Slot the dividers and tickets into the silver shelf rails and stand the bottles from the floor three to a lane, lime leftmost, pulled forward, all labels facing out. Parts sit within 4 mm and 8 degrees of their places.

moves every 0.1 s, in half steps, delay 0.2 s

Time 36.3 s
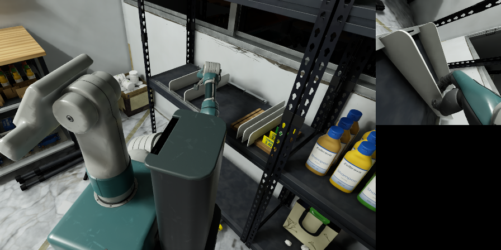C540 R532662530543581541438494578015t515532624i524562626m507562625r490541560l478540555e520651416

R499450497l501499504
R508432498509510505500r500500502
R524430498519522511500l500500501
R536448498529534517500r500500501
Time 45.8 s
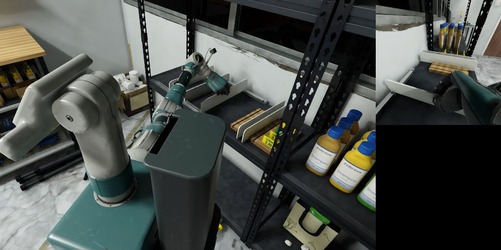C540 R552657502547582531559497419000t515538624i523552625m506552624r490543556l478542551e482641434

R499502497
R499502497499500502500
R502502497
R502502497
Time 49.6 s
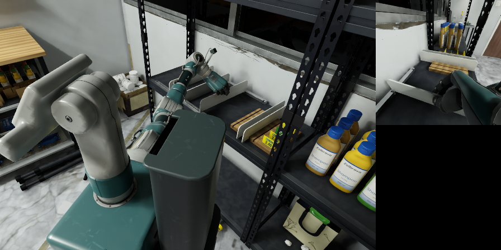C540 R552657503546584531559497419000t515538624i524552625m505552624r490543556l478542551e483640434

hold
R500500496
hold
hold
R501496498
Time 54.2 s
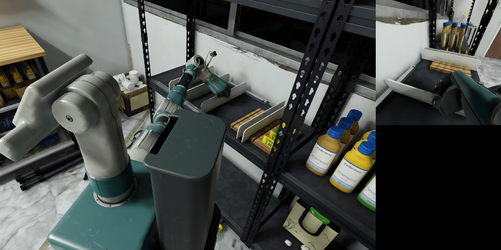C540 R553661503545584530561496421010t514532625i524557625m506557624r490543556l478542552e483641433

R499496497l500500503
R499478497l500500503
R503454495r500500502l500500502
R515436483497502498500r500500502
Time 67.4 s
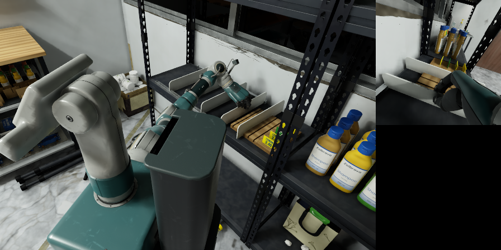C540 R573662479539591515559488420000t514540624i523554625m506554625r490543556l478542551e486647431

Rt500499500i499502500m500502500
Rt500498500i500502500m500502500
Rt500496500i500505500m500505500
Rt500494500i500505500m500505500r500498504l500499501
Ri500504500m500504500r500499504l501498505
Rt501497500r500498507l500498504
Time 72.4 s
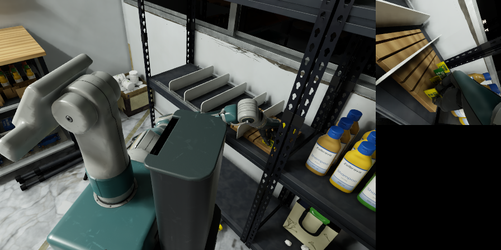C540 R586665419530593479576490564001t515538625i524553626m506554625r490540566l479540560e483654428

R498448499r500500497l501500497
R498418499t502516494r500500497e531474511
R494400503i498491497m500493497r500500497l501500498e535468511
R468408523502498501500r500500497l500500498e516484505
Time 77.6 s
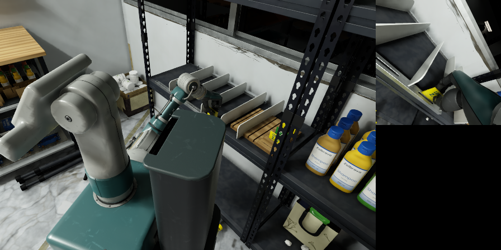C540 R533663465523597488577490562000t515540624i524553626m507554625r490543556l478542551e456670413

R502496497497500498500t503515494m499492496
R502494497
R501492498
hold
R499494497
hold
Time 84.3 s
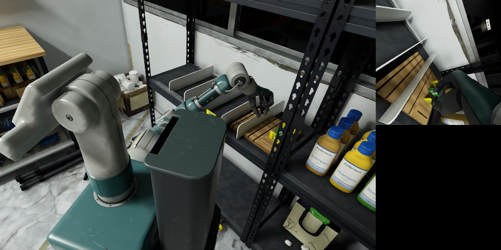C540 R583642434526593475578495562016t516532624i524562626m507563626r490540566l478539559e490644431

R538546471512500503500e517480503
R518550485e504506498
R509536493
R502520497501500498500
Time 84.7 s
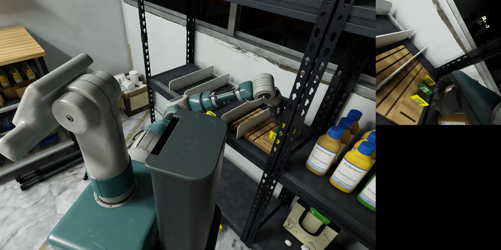C540 R595649426523596486578491562016t515532624i524562626m507563626r490540566l478539559e495637433

R498510499
R497504498
hold
hold
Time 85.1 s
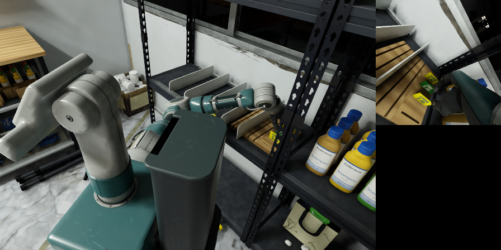C540 R596653426523596486577490562016t515532624i524562626m507563626r490540566l478539559e495638433

hold
hold
hold
R497500501
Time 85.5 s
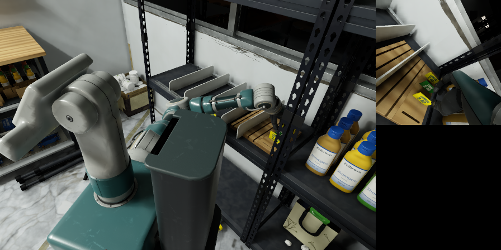C540 R596653426523596486578490562016t515532624i524562626m507563626r490540566l478539559e495638433

hold
hold
hold
R494522499
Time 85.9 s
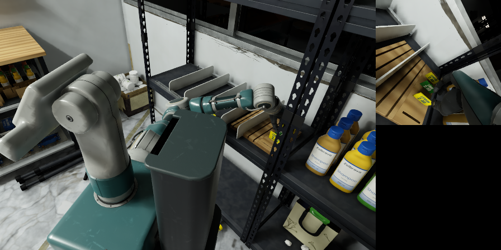C540 R596653426523596486578490562016t515532624i524562626m507563626r490540566l478539559e494639433

R494546499502498501500
R494554499
R497542498t500503500i500496500m500496500
R497524498t500505500i500494500m500494500
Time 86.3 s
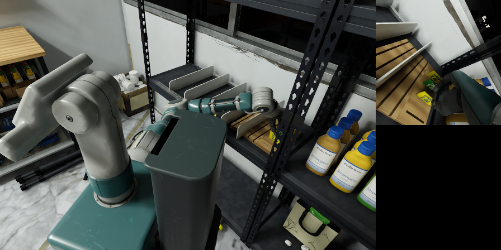C540 R595658426523596487577490563016t515532624i524562626m507563626r490540566l478539559e493640432

Ri500494500m500494500
R498500499t499505500i500493500m500494500
Rt499505500i500493500m500494500
Rt500505500m500495499
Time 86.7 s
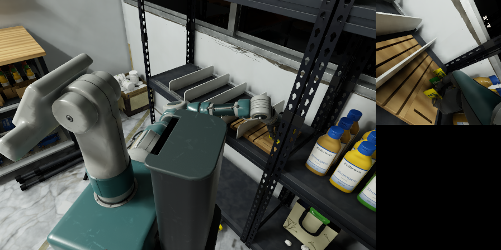C540 R595664426523596487577490563006t516536625i524557626m507557626r490540566l478539559e491642432

Rt500503499i499496499m499498499
Rt501510496i498494497m499496497r500500498l501500499
Rt502517493i498492496m499493496r500500497l501500497
Rt502518493i498491496m500492496r500500497
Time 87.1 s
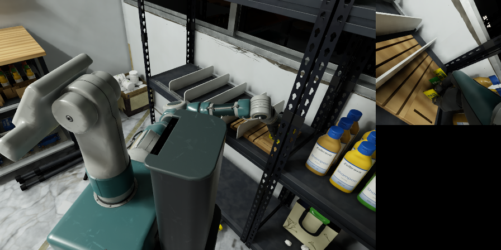C540 R595664426523596487577490563000t515538625i524552626m506553626r490540566l478539559e491642432

Rr500500497l501500497
Rm499492496r500500497
R498494499i497490496r500500497l500500498
R498472499r500500497l500500498
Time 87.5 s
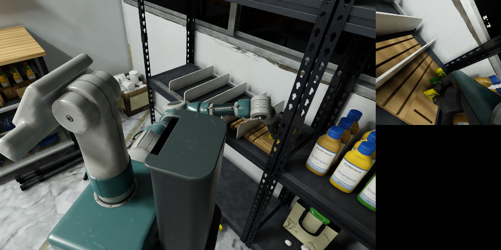C540 R595664426523596487577490563000t515539624i525552626m507553625r490540562l479539556e491642432

R498444499
R497410501r500501497l500501498
R490392506
R461408528500498500500e504506498
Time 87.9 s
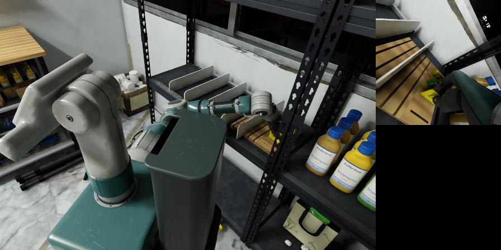C540 R595659426523596487577490563000t515539624i525552626m506553625r490540559l479539554e492640433

R429438554500494500500r499501499l500501499
R409472572500494500500
R402496577500494500500
R397508577r500502499l500501499
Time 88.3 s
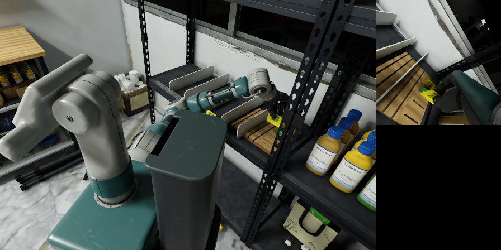C540 R585639434524596488575489565000t515539624i525552626m506553625r490541557l478541552e491643432

R397510574502496501500
R397508574e455546478
R398506572
R396504571
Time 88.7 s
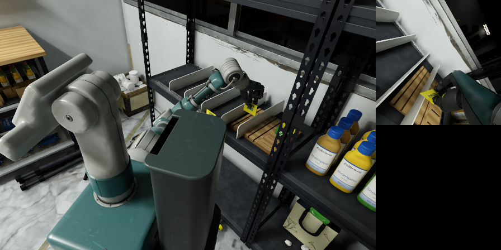C540 R563640452525596488574489567000t515539624i525552626m506553625r490543556l478542551e479655428

R394502570
R395502568
R396502567501502503500e470506492
R396504567e455492497
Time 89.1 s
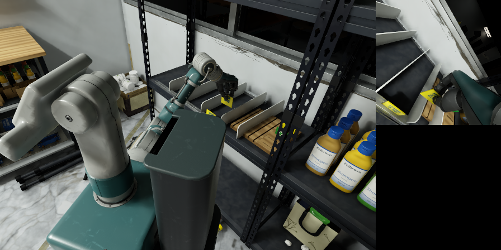C540 R541641468525596488574489567000t515539624i525552626m506553625r490543556l478542551e470659425

R399508566499502502500e443484499
R408522562500502500500
R425538553502504501500
R452552535
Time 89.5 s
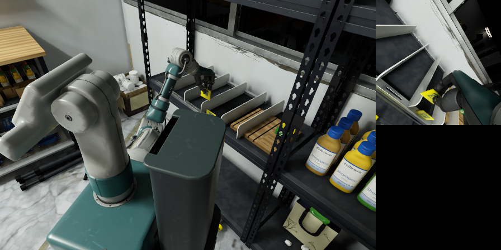C540 R519643483524596487575490565000t515539624i525552626m506553625r490543556l478542551e460658424

R478558517
R491550507t503518493
R497534501
R501518498
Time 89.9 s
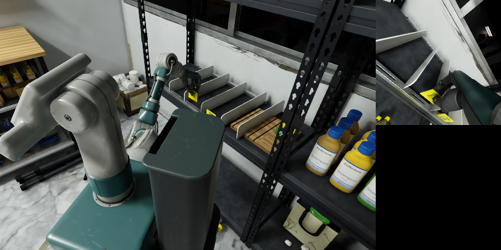C540 R510654490524596487576490564000t515539624i525552626m506553625r490543556l478542551e456662420

R502508497
R501502498
R501500498
hold
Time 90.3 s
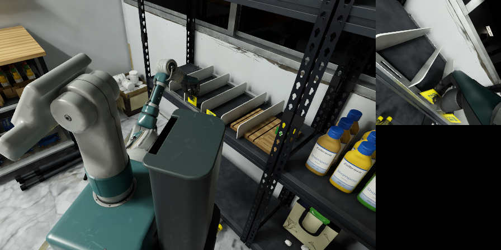C540 R510658491524596488576490564000t515539624i525552626m506553625r490543556l478542551e456663419

hold
hold
hold
R502498497
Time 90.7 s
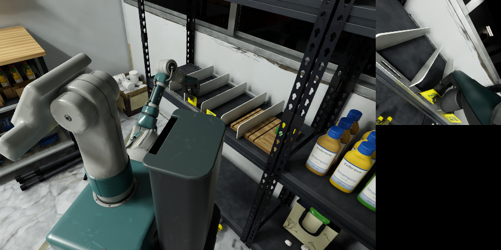C540 R510658491524596488576490564000t515539624i525552626m506553625r490543556l478542551e456663419

hold
hold
hold
hold
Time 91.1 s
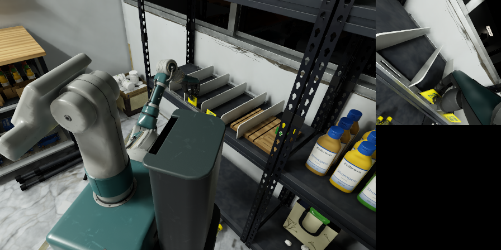C540 R510658490524596488576490564000t515539624i525552626m506553625r490543556l478542551e456663419

hold
hold
hold
hold
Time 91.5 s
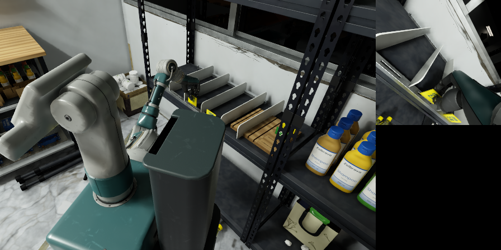C540 R510658490524596488576490564000t515539624i525552626m506553625r490543556l478542551e456663419

hold
hold
Ri496490496
R504500498502502501500
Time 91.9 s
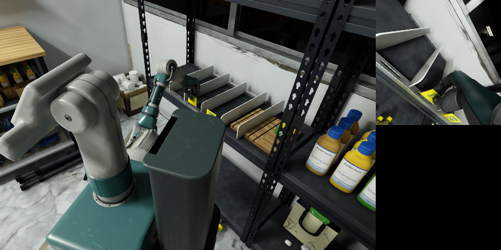C540 R510658490524596488576490564000t515539624i525552626m506553625r490543556l478542551e456663419

R508502498505506507500
R511504497509508512500
R511504497509508512500
R506506497507504509500
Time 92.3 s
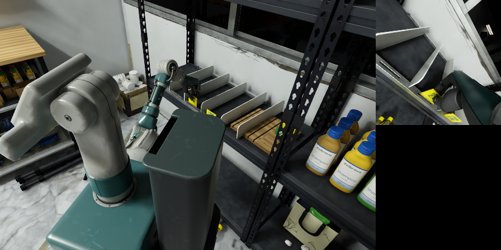C540 R511659491520597489578491562000t515539624i523552626m506553625r490543556l478542551e455663419

R504506498
R503506499
R503504499
R501502498
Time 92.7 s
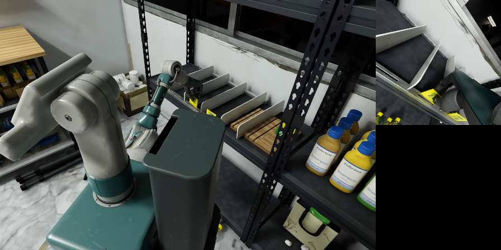C540 R512660491515599493580492560000t515539624i523552626m506553625r490543556l478542551e455663419

R499502495
R499502495
R503502495
R504504498498500496500
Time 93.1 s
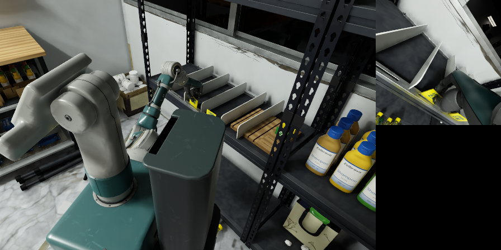C540 R512661490515599493580492560000t515539624i523552626m506553625r490543556l478542551e455663419

R500508500496500495500
R499510502494500494500
R499510502492500493500
R499510502492500493500
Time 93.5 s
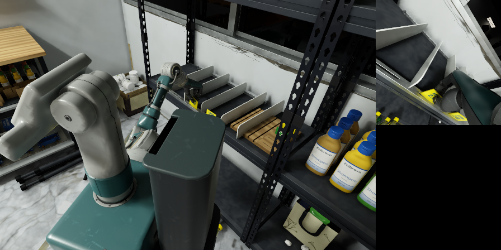C540 R512663490517598491580492560000t515539624i523552626m506553625r490543556l478542551e455664418

R496510502492500493500
R497508501493500496500
hold
hold
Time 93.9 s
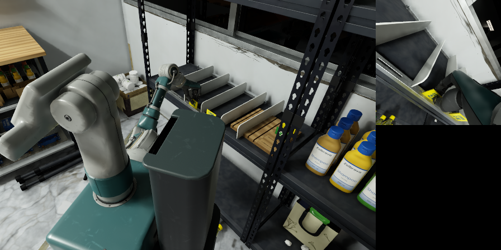C540 R511665491522596485579491560000t515539624i523552626m506553625r490543556l478542551e456665418

Rt501510497i499495498m500496498
Rt500501500i500499500m500499500
Rt500499500i500501500m500501500
Rt500499500i500501500m500502500
Rt500498500i500502500m500502500
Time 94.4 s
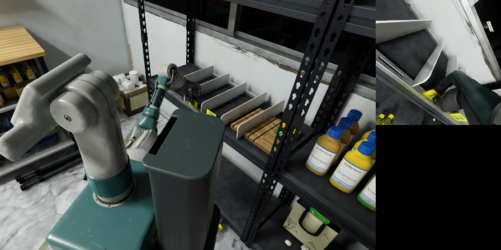C540 R511665491522596484579492560000t514538625i523553626m506554626r490543556l478542551e456665418

Rt500498500i500503500m500503500
R501498498t501493500i500509500m500507500r500499502l500499501
Rt501495500r500498506l501498505
Rr500499504l500499503
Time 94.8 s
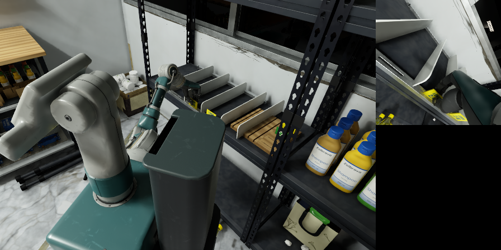C540 R511666491522596484579492560008t514535625i523557626m506558626r490543556l478542551e456665418

Ri501501500r500497504l501498505
Rr500498504l501499504
hold
R501486498
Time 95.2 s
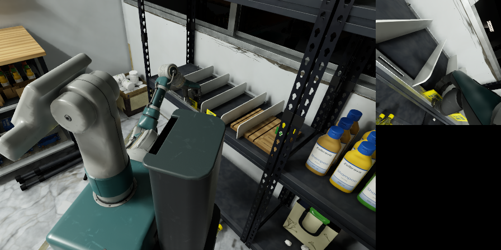C540 R511666491522596484579492560016t515531625i523562626m506562626r490540562l478539556e456665418

R501464498r500500502l500500502
R511442493499502497500
R531428483499504495500r500501501l500500501
R556432472496506491500r500501501
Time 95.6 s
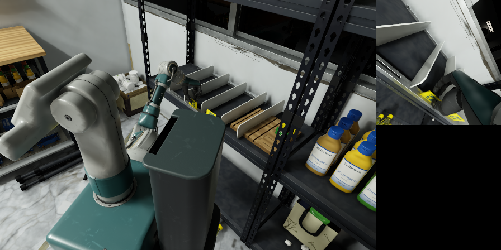C540 R511661491522596484579492560016t515531625i524562626m506562626r490539565l479539559e456663419

R584458459492508486500
R602480448489508487500e552508507
R605488443490502494500
R604486441489498498500
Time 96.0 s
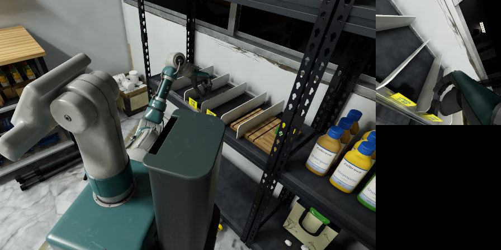C540 R526649484529593478581488557016t515531625i524562626m506562626r490540566l479539560e462659423

R604486438489494503500
R602486437489492507500
R603486435488490512500
R603486435488488512500
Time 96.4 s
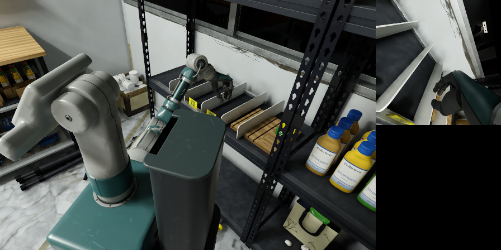C540 R548647470529591472580493560016t515531625i524562626m506562626r490540566l479539560e472659425

R601486434491490511500e557456522
R599484433495492509500e559454518
R598482435500494504500
R598484435504498500500
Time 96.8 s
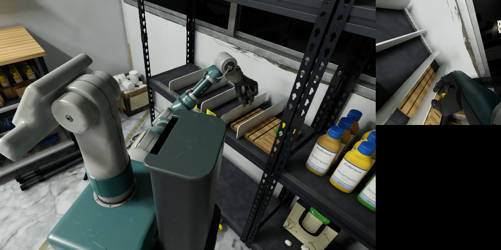C540 R570644456522592467575505565016t515531625i524562626m506562626r490540566l479539560e482650430

R598484435512502495500
R595492437518506492500
R584512443520508489500
R566534455516506488500
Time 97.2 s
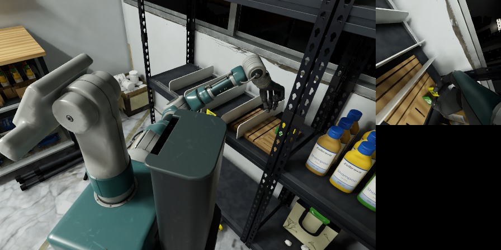C540 R593641440523594474575500566016t515531625i524562626m506562626r490540566l479539560e495635433

R540548470510504492500
R521550484
R509540493502502497500
R502524497
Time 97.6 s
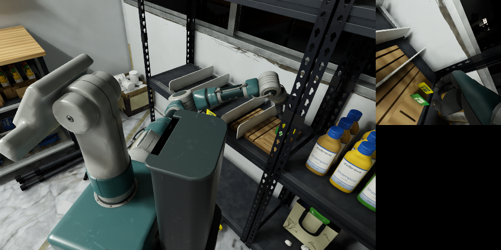C540 R604650433527595481577491563016t515531625i524562626m506562626r490540566l479539560e497631434

R499512497
R498506499e496492502
hold
hold
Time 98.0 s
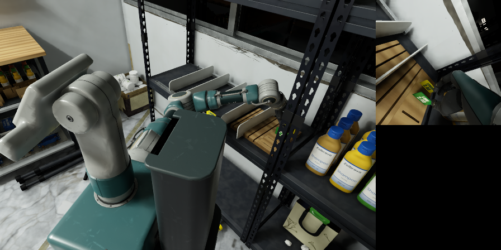C540 R605654433528594482577490563016t515531625i524562626m506562626r490540566l479539560e497632434

R498496499500500500500
hold
R499508497
R498530496500498500500
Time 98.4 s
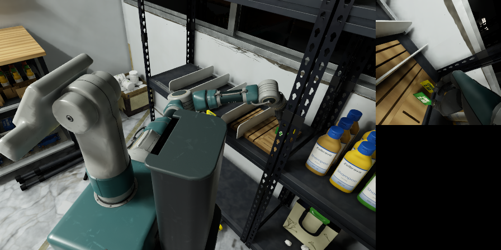C540 R605654433527594482577490563016t515531625i524562626m506562626r490540566l479539560e496631434

R495544497e489498503
R497544498502498501500e488488505
R497532498t500506500i500493500m500494500e494488503
Re496492502
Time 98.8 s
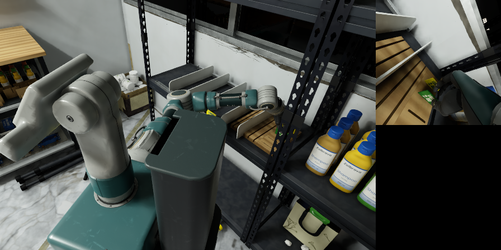C540 R604662433527595482577490564016t515531625i524562626m506562626r490540566l479539560e495630435

R498502499t500506499i500493499m500494499
Rt500505499i500493499m500494499
Rt500504500m500494500
Rt500501500i499499500m500499500
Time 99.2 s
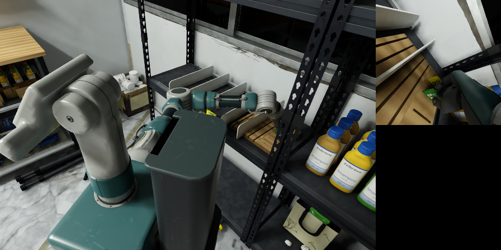C540 R604664433527595483576490564001t515538624i524554626m506555625r490540566l479539560e494629435

R498488499t501508497i498497498m500498498r500500498l500500499
R498464499t502515494i498494497m499496496r500500497l501500497
R498434499t502516493i498492496m499494496r500500497
R496406500m499492496r500500497l501500497
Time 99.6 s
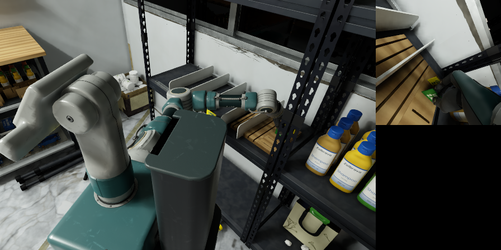C540 R604661433527595482576490564000t515539624i524553625m506553625r490540565l479539559e495629435

R479402513i498491497r500500497
R447420539500498500500t502515495m500493497r500500497l500500498
R422450561500496500500r500500497l500500498e460550497
R408478571500494500500
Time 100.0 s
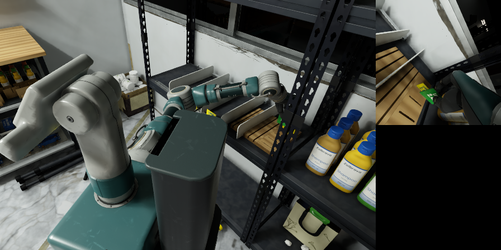C540 R601644435527595483576490564000t515539623i524552625m506553624r490540561l479539556e496627435

R405496572i498492497r500501497l500501498
R404504573499496502500
R404508573500494500500
R404508573502494501500r499501499l500501498
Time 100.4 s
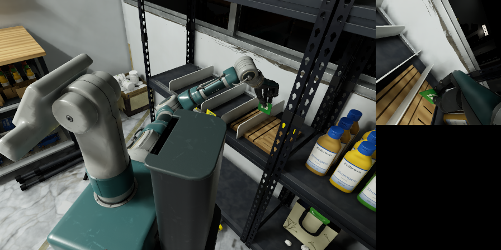C540 R580640453528594483574490566000t515539624i524552626m507553625r490541558l479540553e483641434

R405508572
R403506571501496503500e462530485
R403506571500496500500r500501499l500501499
R404504569500496500500
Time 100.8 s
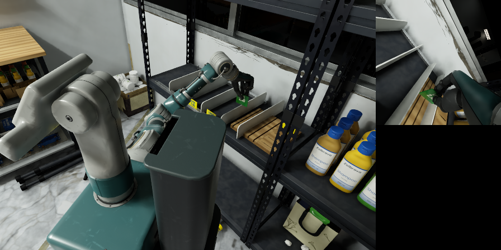C540 R562641468529594484572490568000t515539624i524552626m507553625r490541557l478541551e474647431

R404500569
R402498568501496503500
R402498568
R402496568500496500500
